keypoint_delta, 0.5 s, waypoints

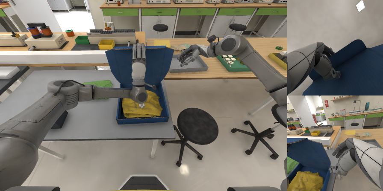R 214 357 569, -67 74 0, 0 0 100, 39, tips 14 23 134, 25 78 135, 7 78 135, -11 80 132. L -14 289 556, -3 -32 95, -1 95 32, 45, tips 14 -21 134, 25 -84 135, 6 -80 135, -11 -81 131. Base. Head 0 49. Camera 623, 0 75 66, 100 0 0

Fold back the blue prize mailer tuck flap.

R500500500500500496500501505t500501500i500500500m500499500r500500500 L500488497501522501500511507t500503500i500501500m500497500r500497500 B500500500
